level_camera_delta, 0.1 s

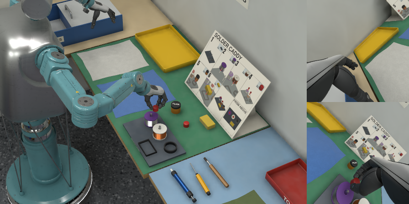R 2 1374 1486, 1 100 0, 89 0 46, 17, tips 15 31 124, 21 62 125, 4 65 125. L -262 1325 2057, 0 100 0, -88 0 -47, 96, tips 15 12 123, 21 -106 124, 4 -106 125. Base. Camera 1475, 0 67 74, 100 0 0

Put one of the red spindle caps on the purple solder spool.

R483501490500500501485t501518494i499488496m500493497 L500500500 B500500500
